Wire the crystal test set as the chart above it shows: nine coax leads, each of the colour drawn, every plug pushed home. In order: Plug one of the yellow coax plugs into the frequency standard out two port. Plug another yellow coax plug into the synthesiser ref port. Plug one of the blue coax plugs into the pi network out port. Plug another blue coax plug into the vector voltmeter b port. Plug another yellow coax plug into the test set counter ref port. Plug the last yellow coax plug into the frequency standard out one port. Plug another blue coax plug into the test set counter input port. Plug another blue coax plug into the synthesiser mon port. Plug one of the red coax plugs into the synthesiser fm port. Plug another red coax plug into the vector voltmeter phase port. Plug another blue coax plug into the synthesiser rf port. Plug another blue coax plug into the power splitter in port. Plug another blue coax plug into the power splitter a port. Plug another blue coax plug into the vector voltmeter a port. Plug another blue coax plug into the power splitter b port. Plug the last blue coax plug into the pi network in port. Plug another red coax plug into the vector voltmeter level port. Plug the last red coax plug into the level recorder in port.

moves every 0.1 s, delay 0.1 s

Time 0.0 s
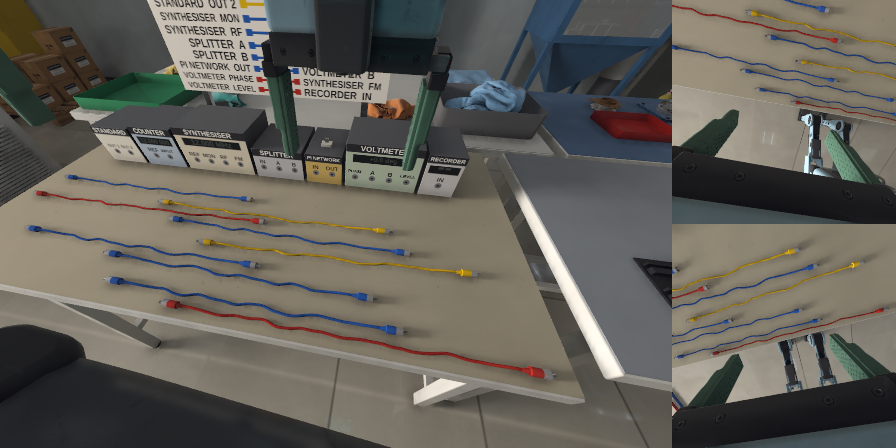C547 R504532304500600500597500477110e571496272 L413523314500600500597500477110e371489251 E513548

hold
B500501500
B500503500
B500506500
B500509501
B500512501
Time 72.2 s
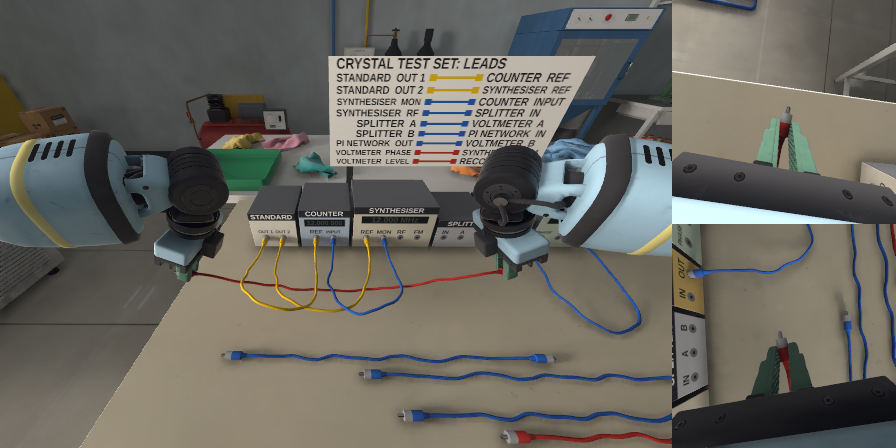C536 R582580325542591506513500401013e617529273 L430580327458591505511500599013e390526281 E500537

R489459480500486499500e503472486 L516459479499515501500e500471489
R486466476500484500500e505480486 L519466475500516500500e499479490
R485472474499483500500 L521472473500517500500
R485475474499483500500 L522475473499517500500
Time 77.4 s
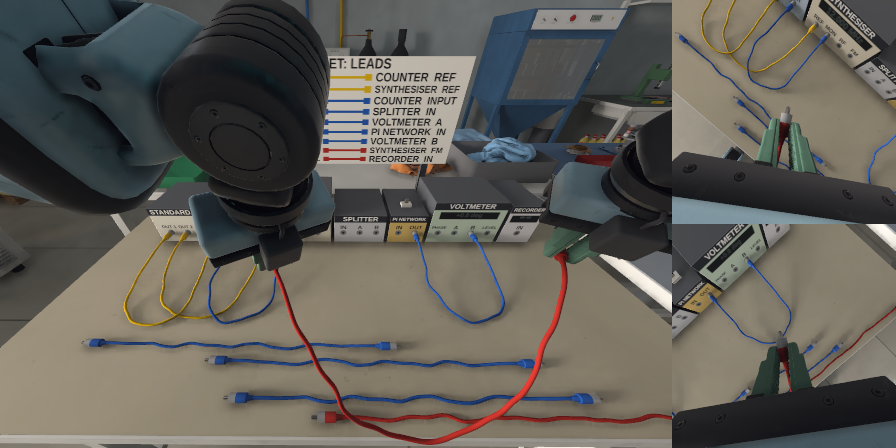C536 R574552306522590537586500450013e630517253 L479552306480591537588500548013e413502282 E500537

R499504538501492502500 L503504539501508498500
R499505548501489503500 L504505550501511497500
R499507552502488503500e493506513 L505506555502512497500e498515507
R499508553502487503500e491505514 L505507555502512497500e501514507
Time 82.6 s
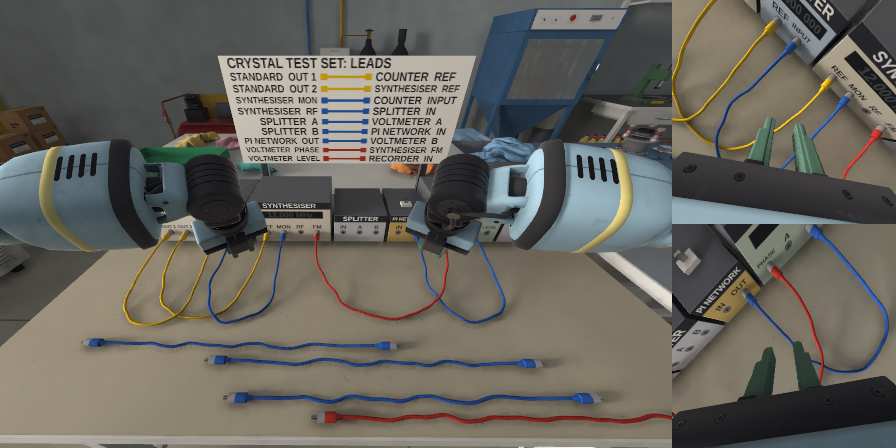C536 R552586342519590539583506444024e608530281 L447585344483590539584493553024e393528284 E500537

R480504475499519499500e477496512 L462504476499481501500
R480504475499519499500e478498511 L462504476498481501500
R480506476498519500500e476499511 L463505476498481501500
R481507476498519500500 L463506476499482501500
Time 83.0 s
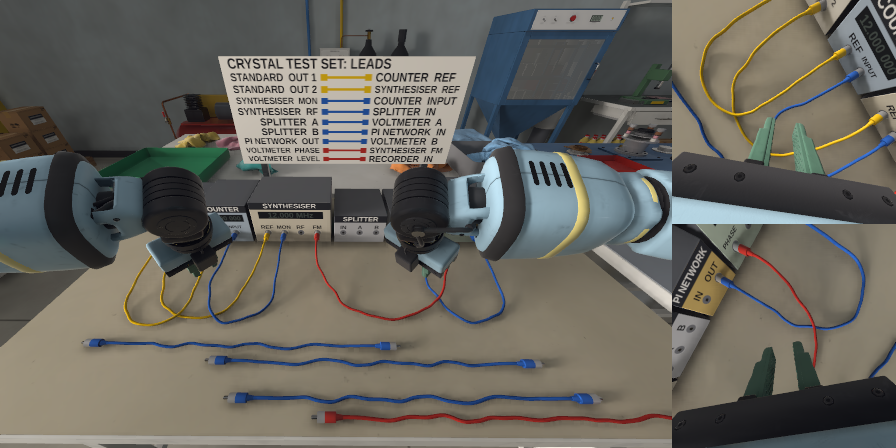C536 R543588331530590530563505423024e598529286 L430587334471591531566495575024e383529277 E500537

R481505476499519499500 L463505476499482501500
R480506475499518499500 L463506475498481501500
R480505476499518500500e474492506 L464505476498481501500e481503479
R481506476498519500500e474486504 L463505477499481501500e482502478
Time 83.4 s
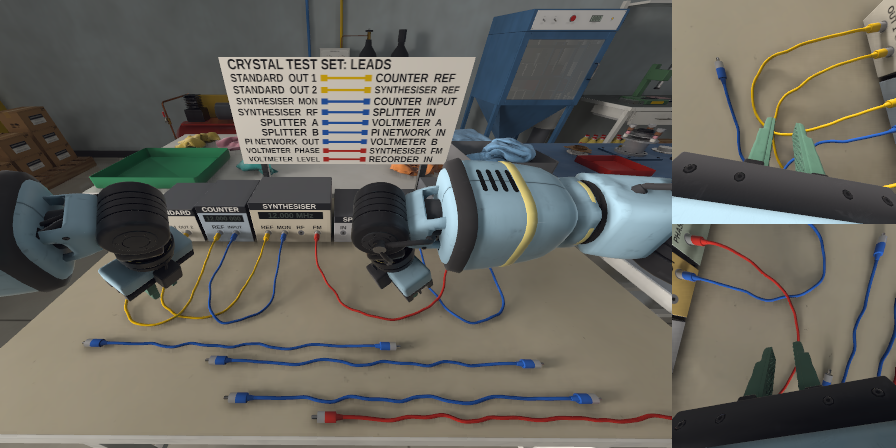C536 R534591321538590519540503408024e588530291 L414590323463591520542497591024e374532268 E500537

R481505476498519500500e475486503 L463505476499481501500
R481505476499519500500e477493503 L463505476499482500500
R482505477499518500500 L466505478499483500500
R485505481498514500500 L472504482498486500500
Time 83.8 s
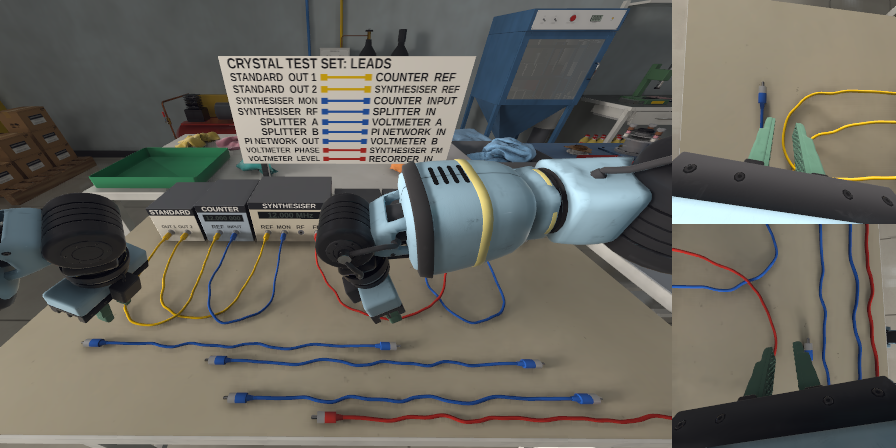C536 R526592311542590506512501401024e577524292 L398592313459591508516498599024e366533258 E500537

R489503487499510500500 L481502487499490500500
R495501493500506500500 L490501493500494501500
R499500498
hold
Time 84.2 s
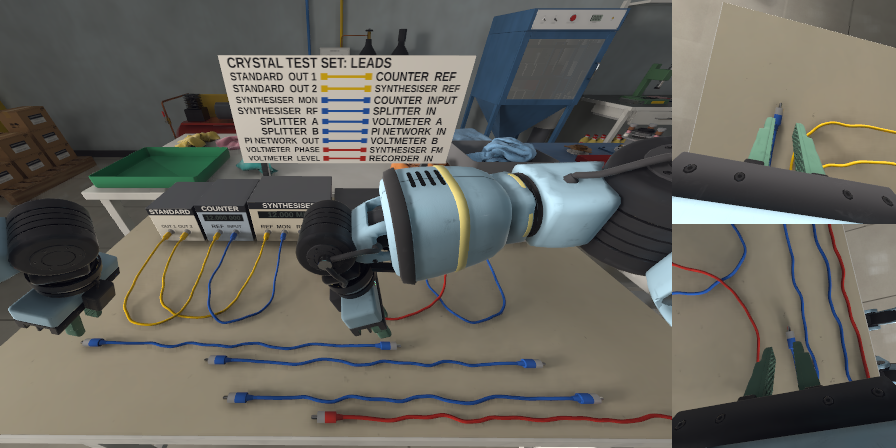C536 R522593306543590500499500400024e572526294 L390593308458591502503499600024e362535251 E500537

hold
R503510497500500500497 L497510498499499500500
R506520494500501500500 L494520496499497500500
R507525493499502500500 L493524496500497500500
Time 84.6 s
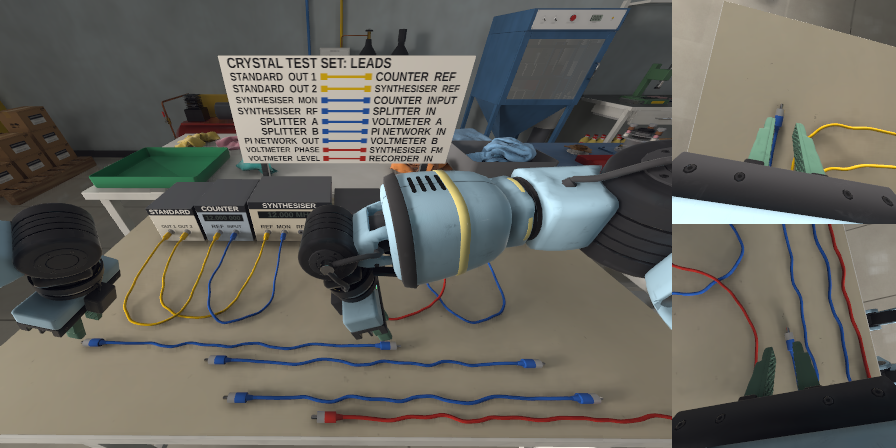C536 R523596305543590500499500400021e572527294 L390596307457591500501500600024e362536251 E500537

R505524495 L495523497500498499500
R503522497 L498522498e500502501
R500518499 L499518499e502502503
R500511500 L500510500
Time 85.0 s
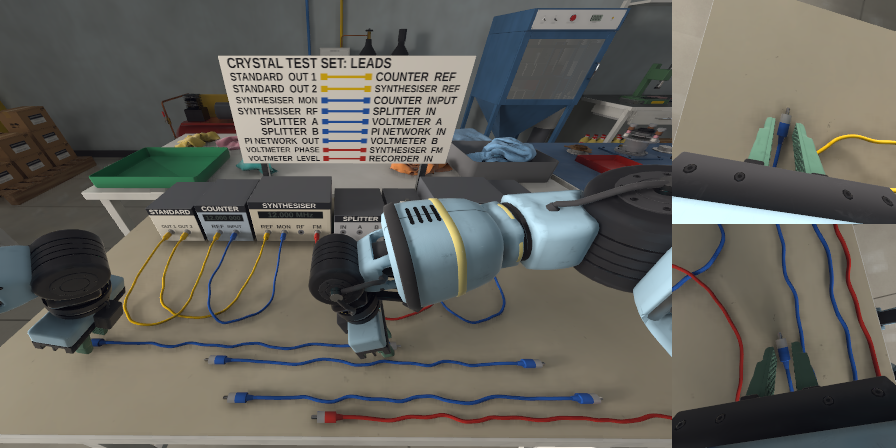C536 R525606303543590498497499400021e574533295 L388606306458591499498500600024e361539251 E500537

hold
R500503500500500501500
R500503500500500501479 L500502500500500500476
hold
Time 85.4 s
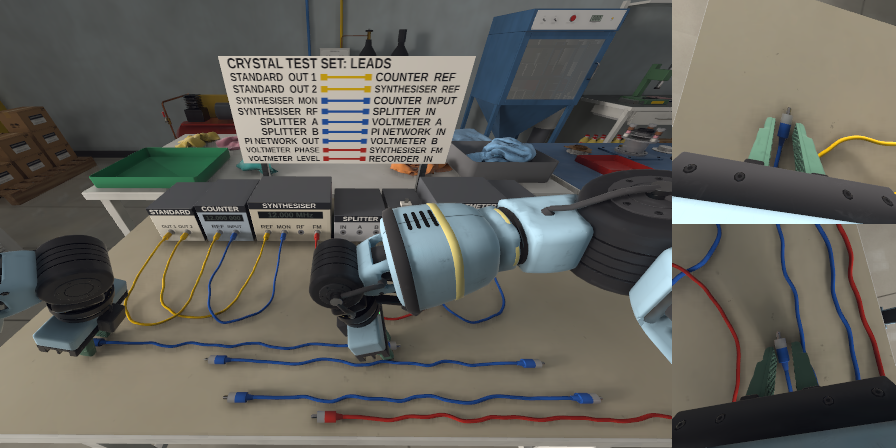C536 R524607303542591498497500400021e573534295 L388607307458591499498500600022e362539251 E500537

hold
hold
R500501501 L500500501
R500493501500499500500 L500492501500502500500
R499480501500497500500 L501479501500504500500
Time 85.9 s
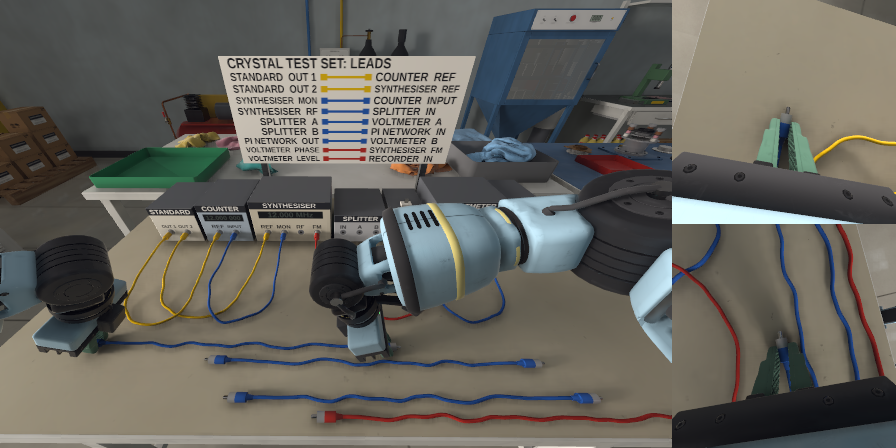C536 R524607303542591498497500400013e573534295 L388607306458591499498500600013e362539251 E500537

R499463500500495500500 L502464500500505500500
R499452500500493500500e501469494 L503454500500507500500
R499449505500490500500e500458490 L507451505500510501500
R499452511500488500500e501459488 L514453510500512501500
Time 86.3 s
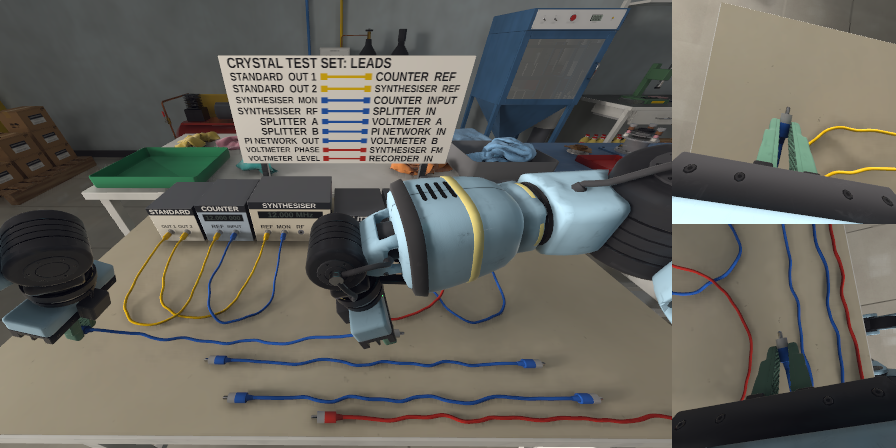C536 R524593303542591501504500400013e575525293 L389593306458591503506500600013e360536248 E500537

R502461518500485500500 L524461517499514500500
R504468525500483500500 L533469524500517500500
R506477529500482499500 L538477528500518500500e520481528
R505481531501482499500 L539482530500518500500
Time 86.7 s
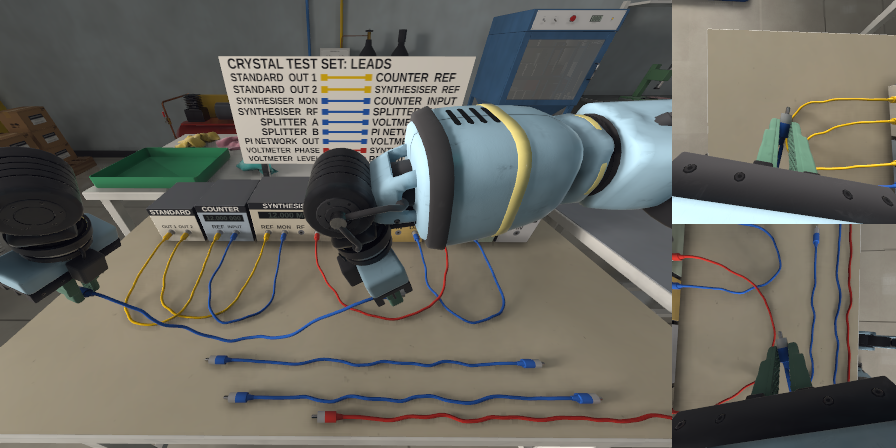C536 R525576310540591510526500403013e576513289 L399576313460591512528500596013e365529255 E500537

R505484532501482500500 L540485530500518500500
R506487532500482500500 L541487530500519500500
R506488532500482500500 L542488531500519500500
R506488532500481500500 L542488531501518500500e528490525
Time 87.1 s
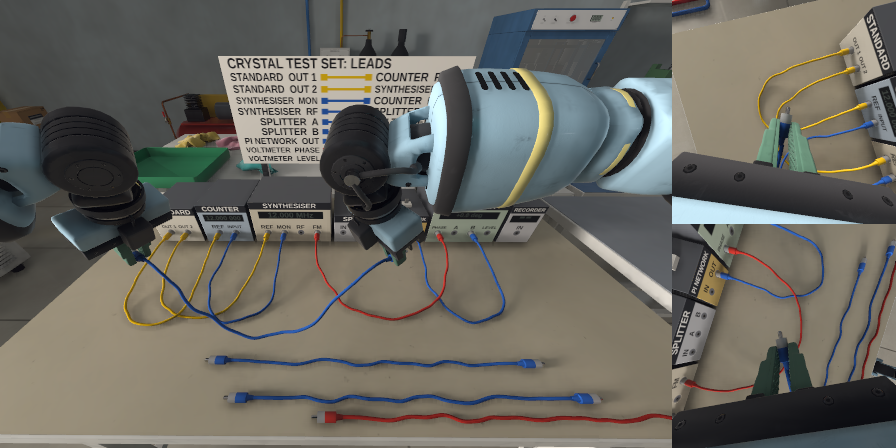C536 R527568324536591521551500414013e579511288 L416568326464591522553501585013e376523267 E500537

R506487532500481500500 L541488531501518499500e528489522
R506487532501482500500 L541487531500518499500e529491521
R505488532501482500500 L540487530500518500500e530493520
R505489530500483500500 L539488529500518500500e528495517
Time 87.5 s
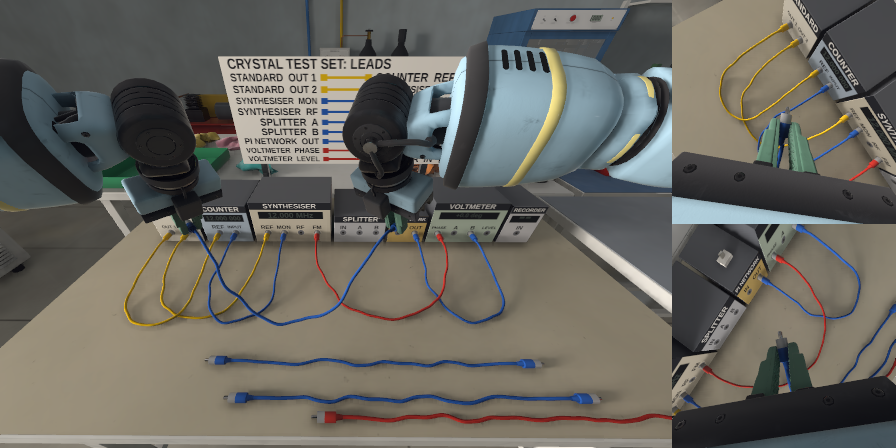C536 R530563338529591530573500431013e582512287 L435563340472591531574500567013e388519278 E500537

R505490524500486500500 L531491523501514500500e523496513
R503493517500490500500e503505501 L522494516501510500500
R501496509501495500500 L511496508
hold
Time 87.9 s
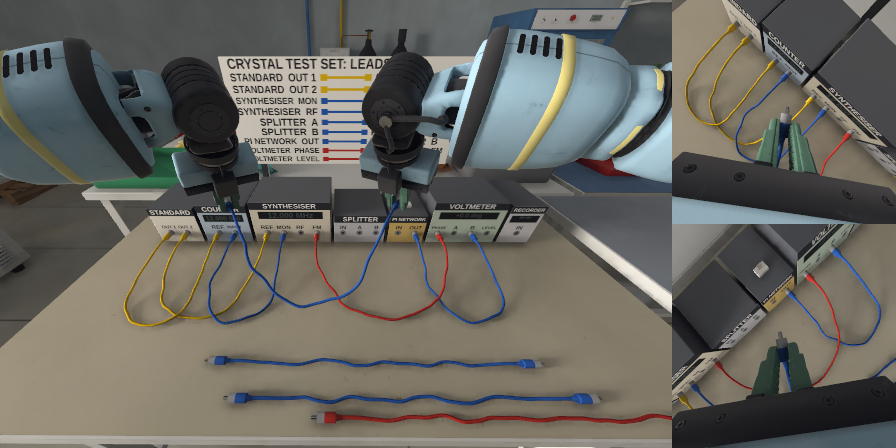C536 R532559349522591536585500448013e584513287 L448559350479591537587500549013e399517284 E500537

L499499500
hold
hold
hold
R495501502500497502500 L505501503501503498500
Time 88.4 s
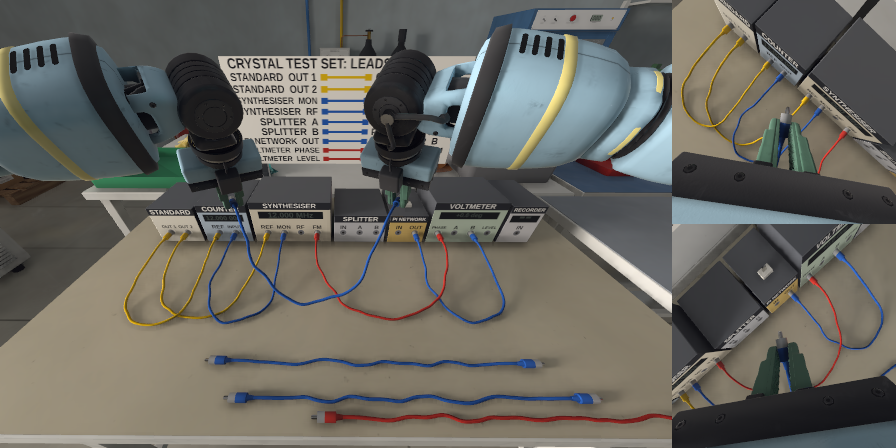C536 R532558350522591537586500449013e584513287 L449558351479591537587500548013e400517284 E500537

R489502505501494503500 L510503506501506496500
R483504509503491505500 L517505509502509495500
R478506512504488507500 L522506512503512493500
R476509514503486509500 L525508514503514491500
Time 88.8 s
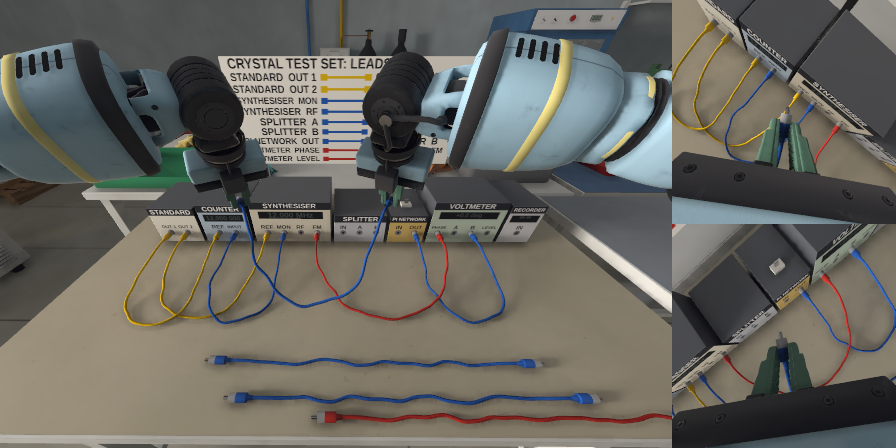C536 R528559352515591540590505456013e584515288 L453559353487591540591495541013e400518285 E500537

R475512514503486509500 L525511515503514491500
R474519514503486509500 L526518515503514491500e502514505
R475527514502486509500 L526525514502515491500
R477535513501486509500 L524533513502514491500
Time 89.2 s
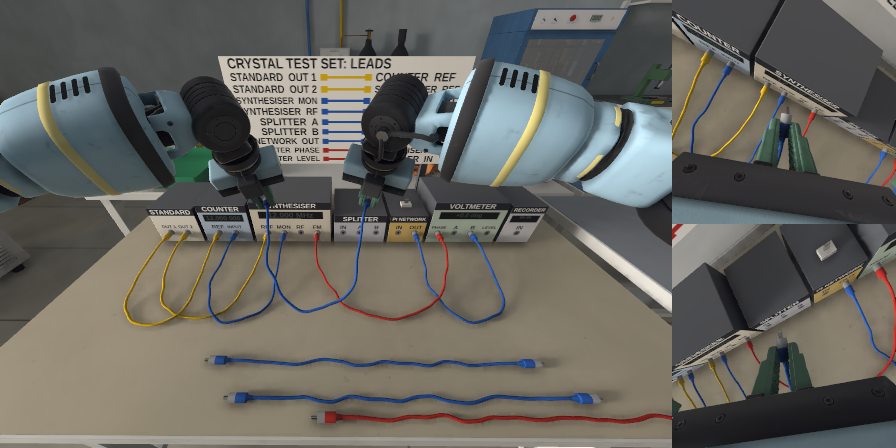C536 R517565358494589545595518476013e584521290 L464565359507589545596481521013e401524287 E500537

R480540511501488508500 L521539511501512492500
R485543509501490507500 L515542508501509493500
R489543506501493505500 L511542505501507495500
R493538503500496503500 L507538504500505497500e502519502
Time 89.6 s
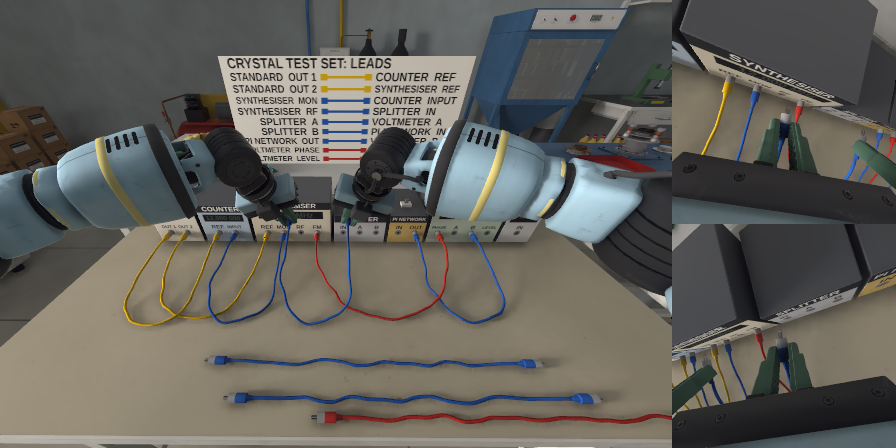C536 R508582363475587543595530495013e583534293 L473581364526587543595470503013e402536290 E500537

R494531502500498501500 L506531503
R496524502 L505524501
R496519501 L504519501
R498511501 L502511501
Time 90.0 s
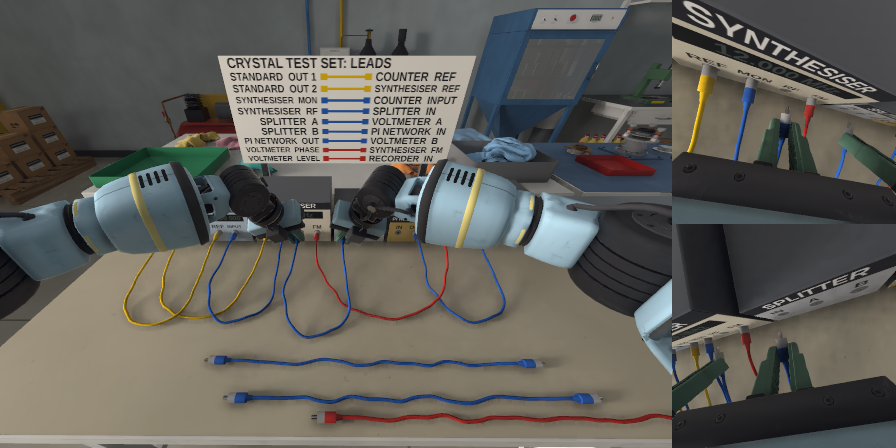C536 R506596364471586542595532498013e581543294 L476595365530586542595468499013e404543291 E500537

R499504500 L501504500
hold
hold
R502500504500499500500 L498500504
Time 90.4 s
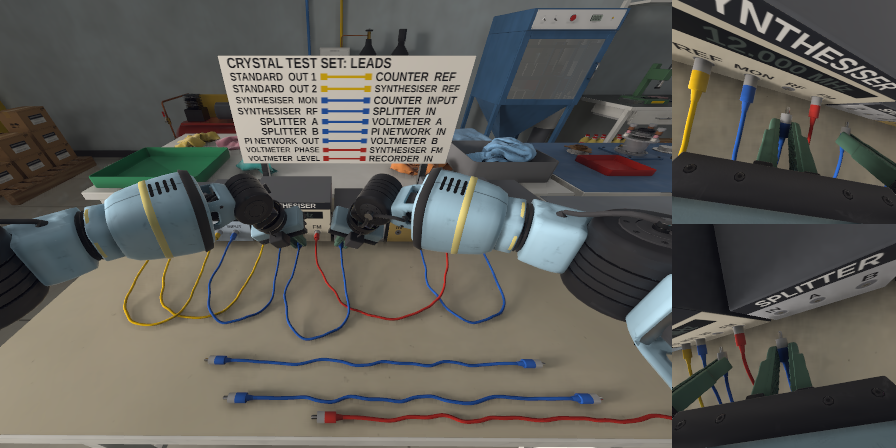C536 R505599365471586543595532498013e581544294 L477598366530586542595468499013e404545291 E500537

R504501508 L497501509
R504501510 L498501511
R503500510 L499501510
R501500509 L500500510
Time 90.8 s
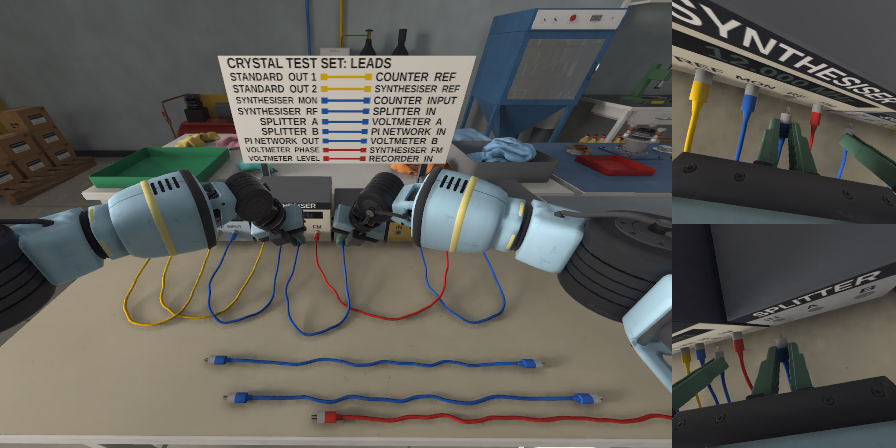C536 R506599367471586542595532499013e580545294 L476598369530586542595468499013e406546291 E500537

R500501509 L500500510
R499501510 L500501509
R500501510 L501501510
R499502512 L501502512
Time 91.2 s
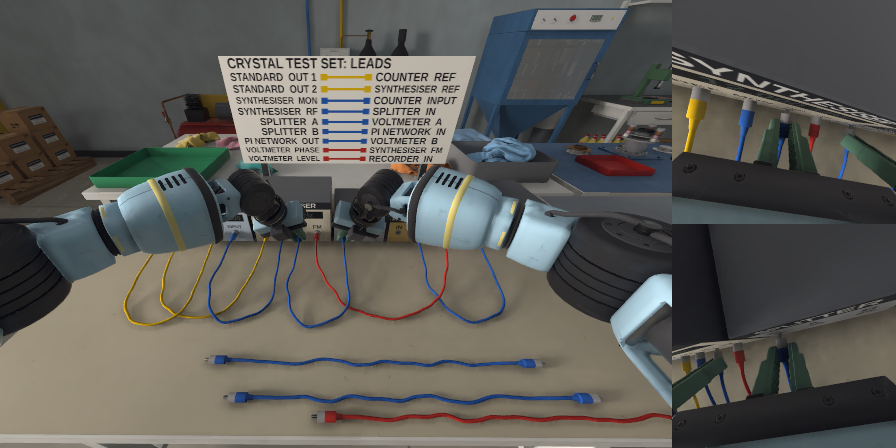C536 R507599371471586542595532499013e577546295 L476598373530586541595468499013e409547293 E500537

R499502514 L501502513
R499503513 L501502511
L501502510502500499500
hold
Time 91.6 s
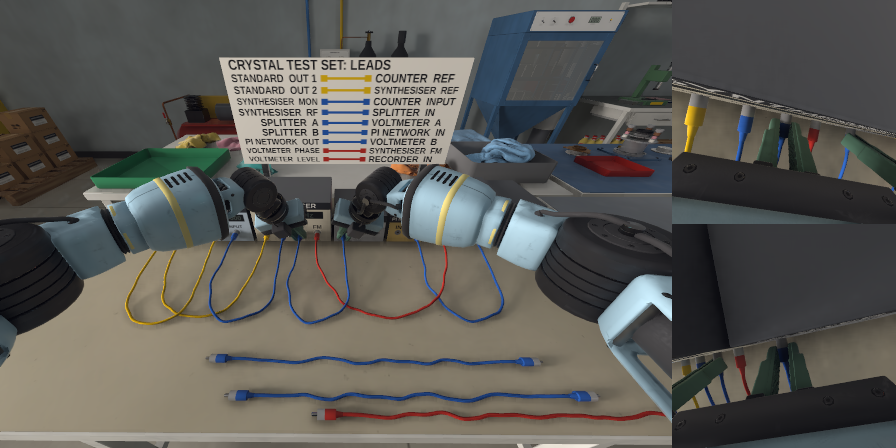C536 R507599374471587541595532499013e574547296 L476599375530587540595468499013e411547295 E500537

hold
R500501505 L500501505
R500500501502500501511 L500500501502500499511
R500500500 L500500500e495496498
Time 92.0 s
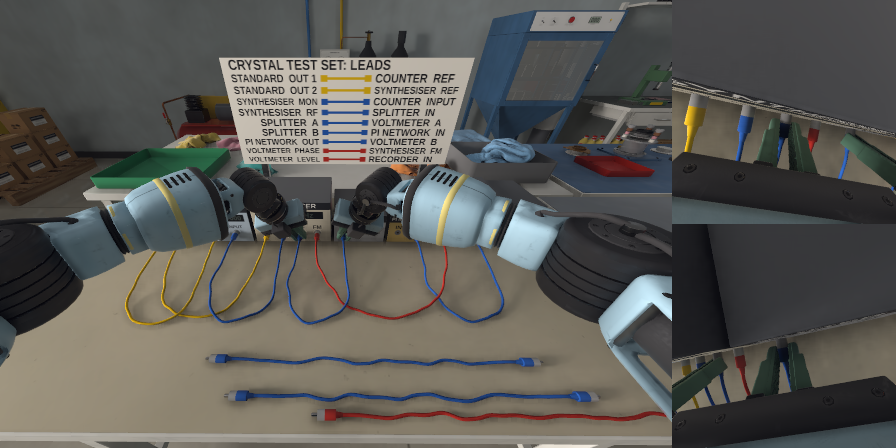C536 R507599373471586541595532499013e575546296 L476599374530586540595468499013e410547294 E500537

hold
hold
R500499499 L499498498
R503492496 L496492496
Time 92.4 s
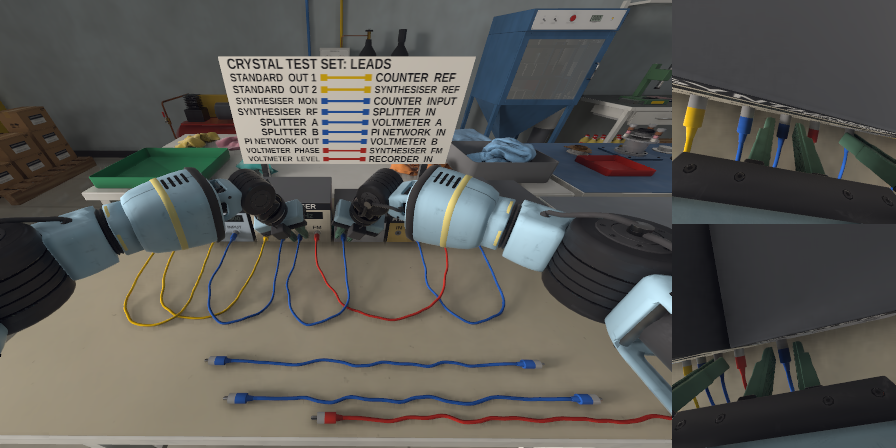C536 R506599373471586542595533499024e576546295 L476599374531586542594467498024e409547293 E500537

R506483491500501500500 L493484492500499501500
R510479483500504499500 L488479483500496502500
R513479476500507497500e522478494 L483479475500492503500
R516484470500512495500e519475494 L478484469500488504500
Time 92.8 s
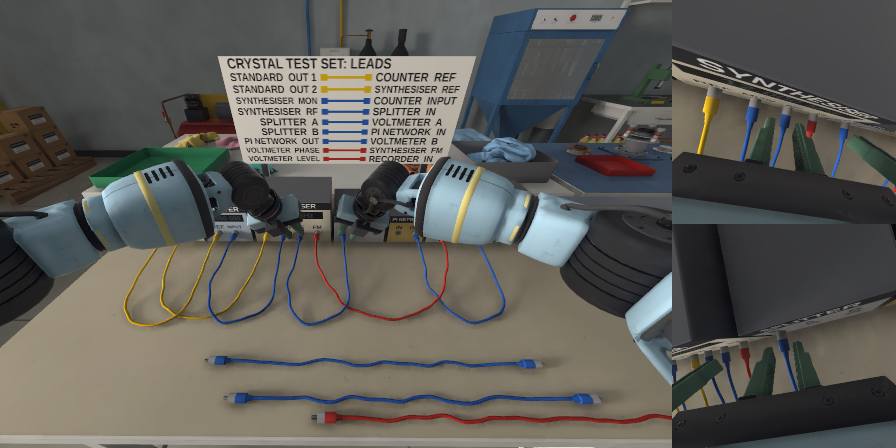C536 R509593368472586543595532497024e581542294 L473593369528586542595468501024e404543291 E500537

R516488466499515494500 L475489465499485505500
R516491465498516494500 L474491465498484506500
R516493465498517495500 L474493465498483506500e483485488
R516496466498518495500 L475496466498483505500e485488489
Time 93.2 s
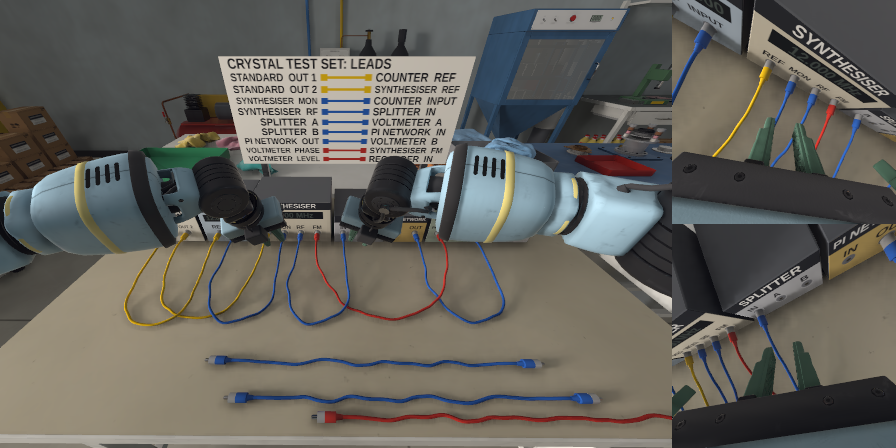C536 R516587354488588546594525477024e588533291 L462587355513588546595475521024e393537285 E500537

R515498467498517495500 L476499467498483504500e486492490
R515501468498517496500 L476502467497483504500e487495489
R514501469498518497500 L477501468498482503500e488495490
R514503469497518497500 L477503469498482503500
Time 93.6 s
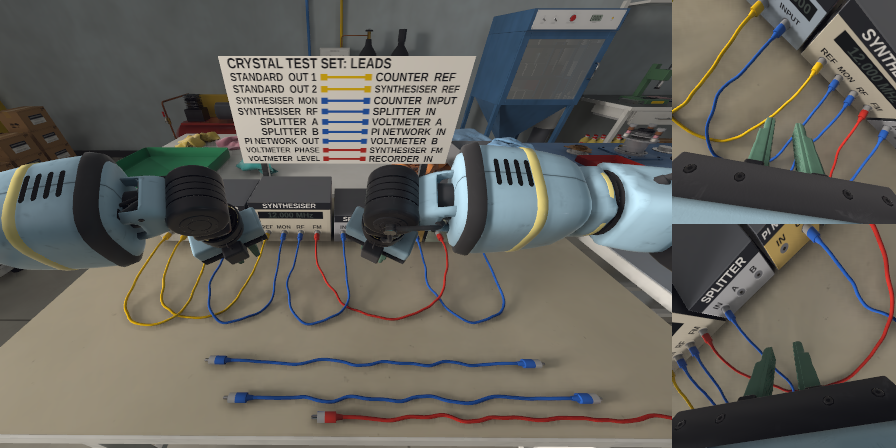C536 R522586340506589545586518453024e591528289 L452586341495589545587482545024e387532280 E500537

R514503469497517497500 L477503470497482503500
R514504470497517498500 L478503470497482503500
R514505470497518498500 L479504469497483503500
R514505470498518498500 L478505469497483502500e491499491
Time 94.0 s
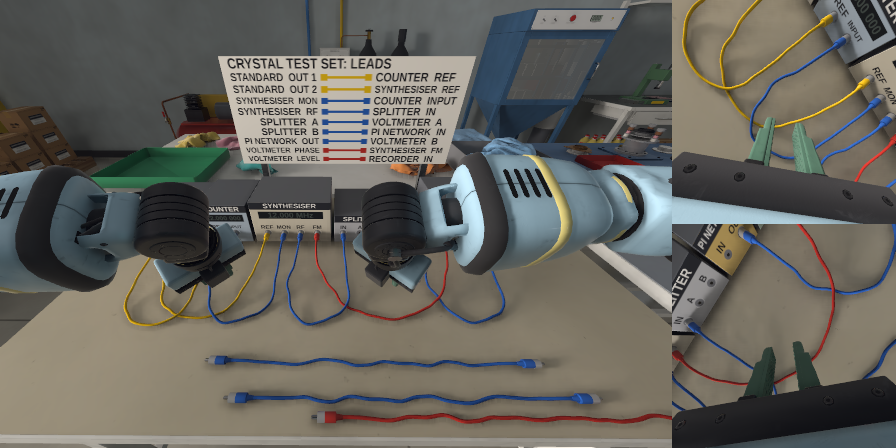C536 R528587326520590539572513431024e591527289 L442587327480590539572487568024e382532276 E500537

R513505470498517498500 L478505470497482502500e491498491
R513505470497517498500 L478504471497482502500
R513505470497518499500e502498499 L479505470497483501500
R513505471497518499500e501488497 L479505470498483501500
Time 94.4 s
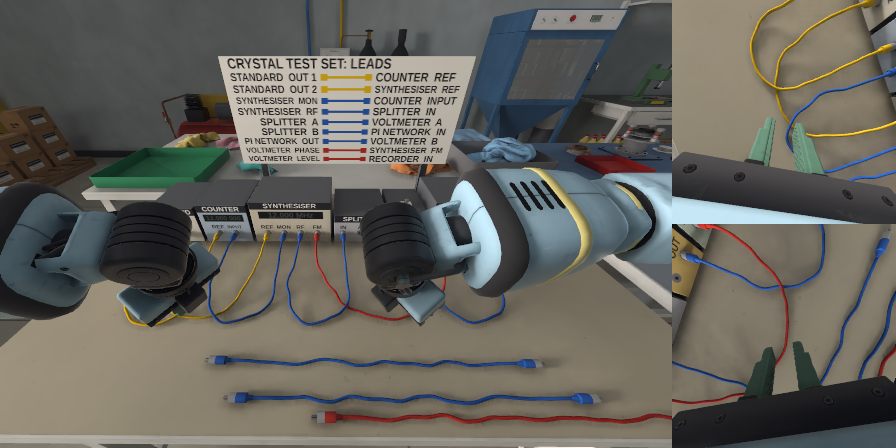C536 R534590313532590529551509415024e592527289 L432589314468590529552492585024e378532272 E500537

R514505471497517499500e500490497 L479505470497482501500
R514505470497517499500e503498498 L478504470497482501500
R514505471497518499500e505501498 L478504471497482501500
R513506471497518499500 L479506470497483501500
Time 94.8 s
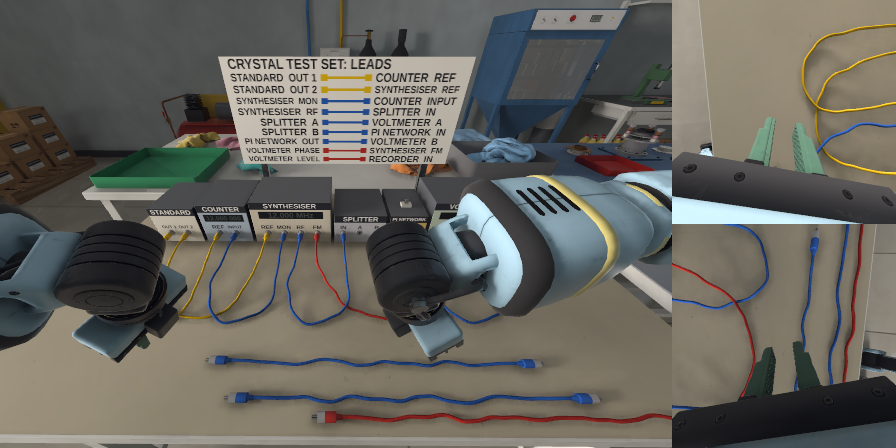C536 R540592300539591516527505404024e593525288 L423591301461591516528495596024e372534266 E500537

R512504472497516500500 L480505472497484501500
R510503478497513500500 L484503478498487501500
R508503485498509500500 L489503484498491500500
R504502492499505500500 L494501492498495500500
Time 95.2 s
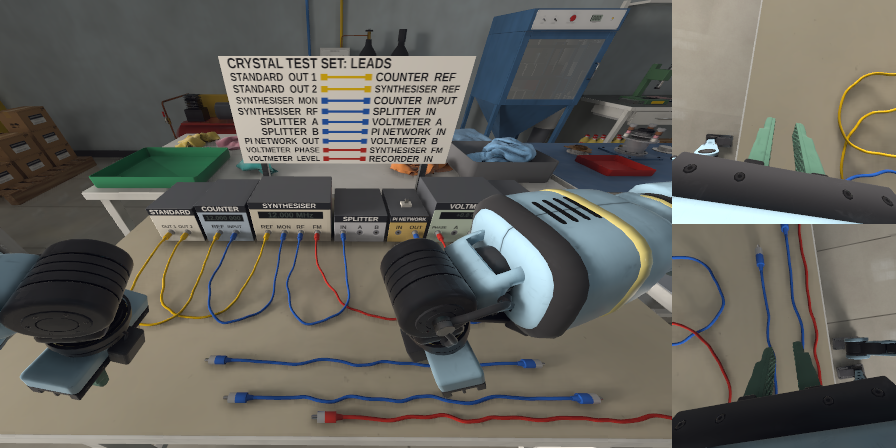C536 R545594288542591502504501400024e596526287 L414593289458591503505499600024e366536259 E500537

hold
hold
hold
hold
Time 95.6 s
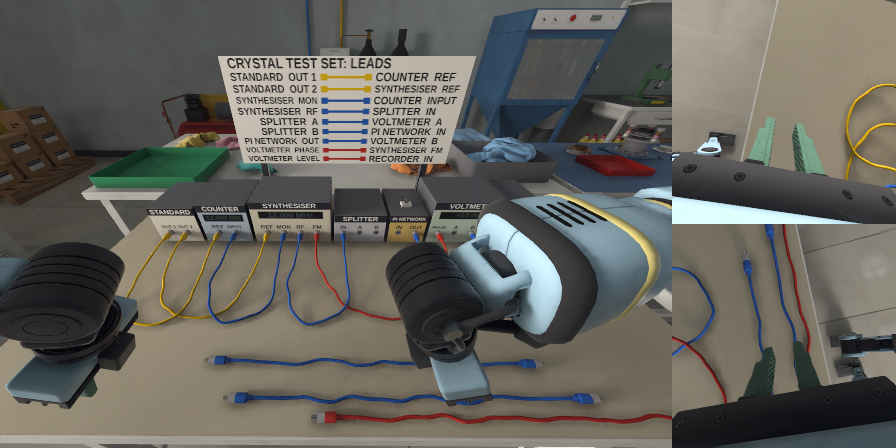C536 R546594286542591500499500400024e597526286 L413593287458591500501501600024e365537257 E500537

B500497500
B500493500
L501500500 B500487500
B499481500
B499476500
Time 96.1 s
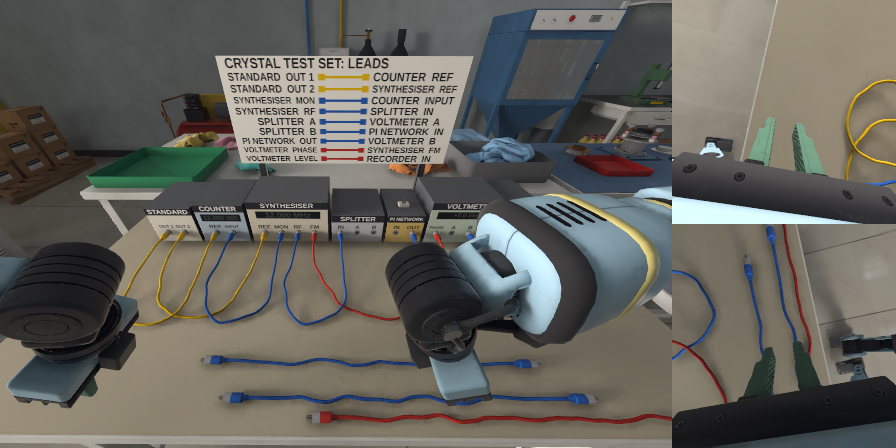C536 R546594286542591500499500400024e598526286 L413593287458591500501500600024e366537257 E500537

B500472500
B500469500
B499467500
B499466500
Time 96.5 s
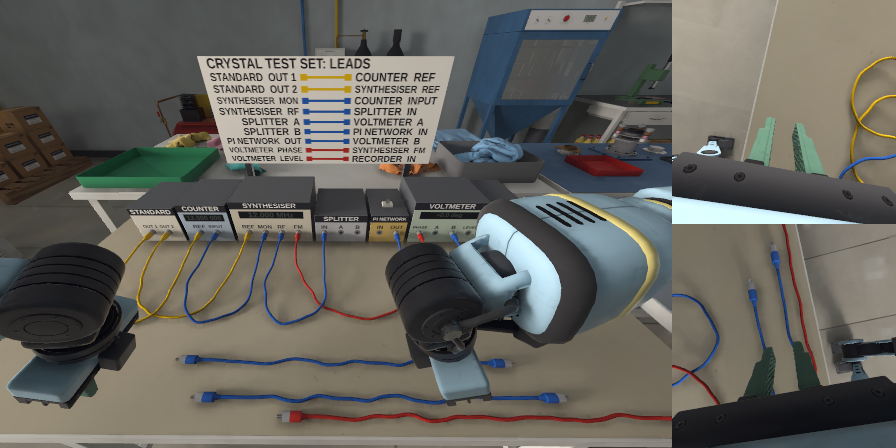C536 R546594286542591500499500400024e598526286 L413593287458591500501500600024e365537257 E500537

B499464500
B499464500
B499465500
B500467500
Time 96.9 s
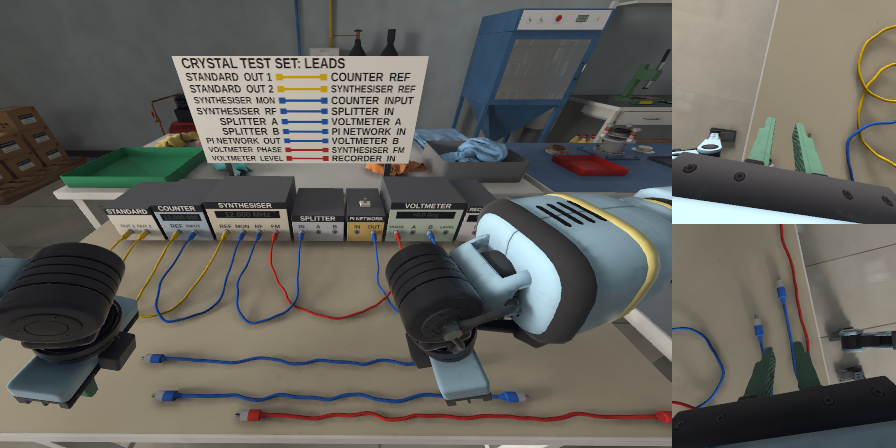C536 R546594286542591500499500400024e597526286 L413593287458591500501500600024e365537257 E500537

B500470500
B499473500
B499476500
B500481500
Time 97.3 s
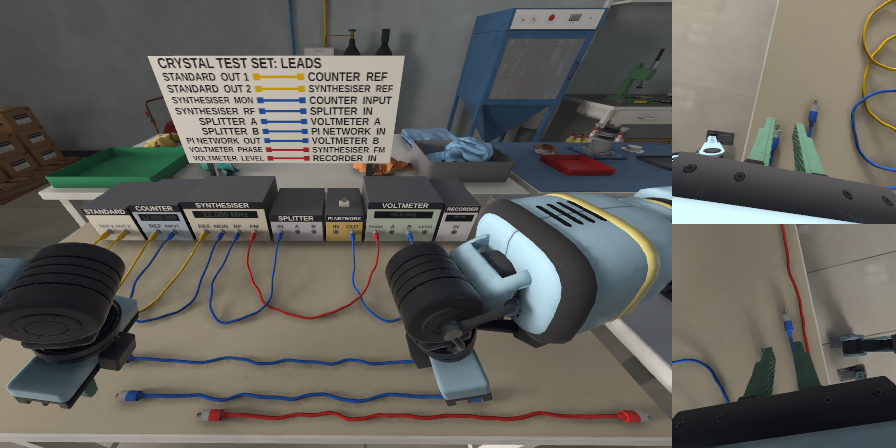C536 R546594286542591500499500400024e597526286 L413593287458591500501501600024e365537257 E500537

B500487500
B500492500
hold
hold
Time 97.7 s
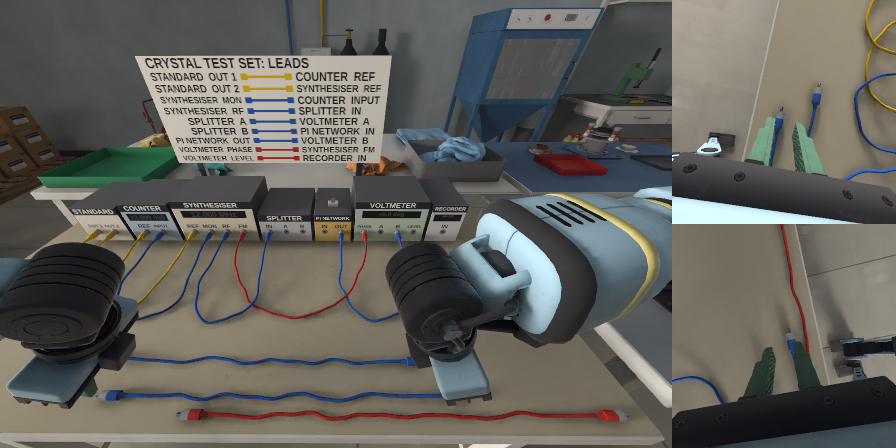C536 R546594286542591500499500400024e597526286 L413593287458591500501500600024e365537257 E500537

hold
hold
hold
R501502499500500500497 L500501500
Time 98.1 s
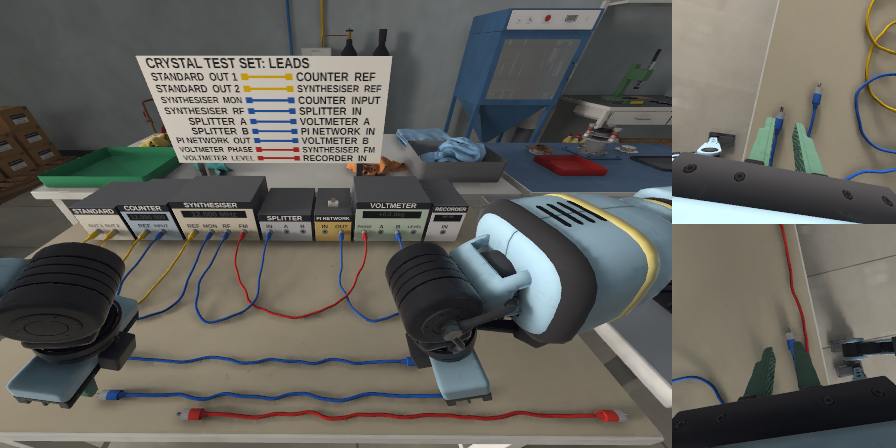C536 R546594286542591500499500400024e597526286 L413593287458591500501500600024e365537257 E500537

R503510497 L499510498500499500500
R505518495500501500500 L497519497500498500500
R505523495500502500500 L497523497500498500500
R504524496 L498523498500498500500
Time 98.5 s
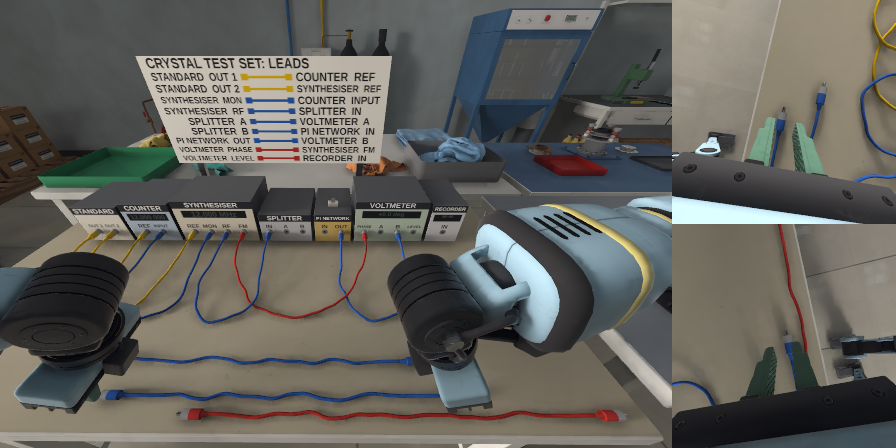C536 R547598285542591499499500400021e598529286 L412597286458591499499500600024e365539257 E500537

R502521498 L499522499
R500518499 L500518500
R499510500 L500510500
R500503500
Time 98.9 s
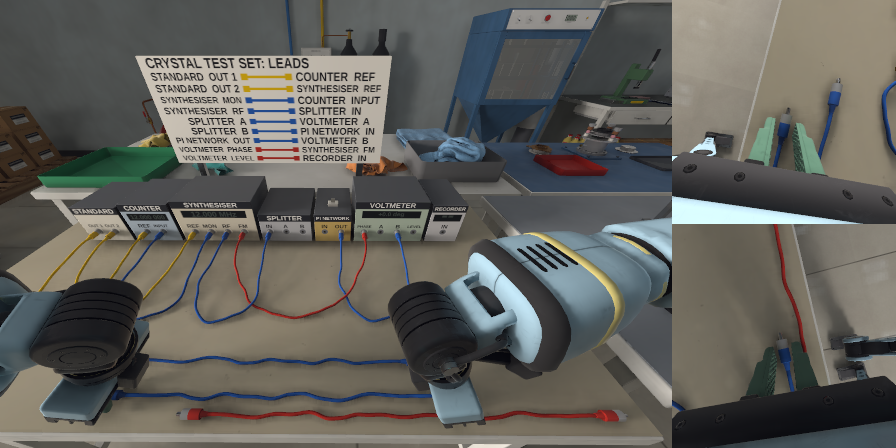C536 R548607283542591499498500400021e598535287 L411607286458591498497500600024e365543258 E500537

hold
R500503500500500500479 L500501500500500500476
hold
hold
